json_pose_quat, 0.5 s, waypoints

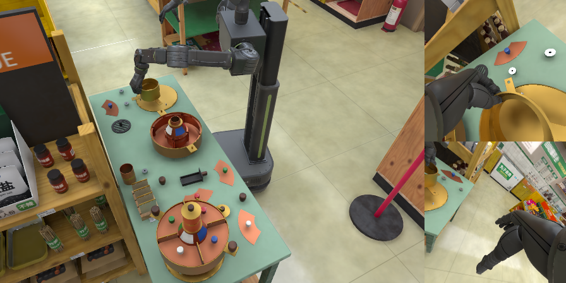R 367 -389 278, 0 0 -100, 100 0 0, 81, tips 13 -10 103, 18 89 104, 3 90 105, -11 90 102, -24 88 86. L 576 3 106, -23 -14 -96, -83 -49 27, 0, tips 12 -36 104, 19 -45 105, 5 -46 105, -8 -35 47, -18 -35 43. Base. Camera 453 1388 1170, -13 -66 -74, -98 18 1
{"right": {"position": [0.367, -0.389, 0.278], "rotation": [0.002, -0.707, -0.707, 0.000], "gripper": 0.081, "thumb": [0.013, -0.010, 0.103], "index": [0.018, 0.089, 0.104], "middle": [0.003, 0.090, 0.105], "ring": [-0.011, 0.090, 0.102], "little": [-0.024, 0.088, 0.086]}, "left": {"position": [0.576, 0.003, 0.106], "rotation": [0.120, 0.861, -0.490, -0.067], "gripper": 0.000, "thumb": [0.012, -0.036, 0.104], "index": [0.019, -0.045, 0.105], "middle": [0.005, -0.046, 0.105], "ring": [-0.008, -0.035, 0.047], "little": [-0.018, -0.035, 0.043]}, "base": [0.000, 0.000, 0.000]}

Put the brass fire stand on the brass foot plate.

{"right": {"rotation": [0.001, -0.707, -0.707, 0.000]}, "left": {"position": [0.542, -0.022, 0.092], "rotation": [0.128, 0.858, -0.492, -0.071], "thumb": [0.019, -0.076, 0.075], "index": [0.015, -0.023, 0.093], "middle": [0.003, -0.023, 0.089], "ring": [-0.009, -0.036, 0.047], "little": [-0.018, -0.034, 0.043]}}
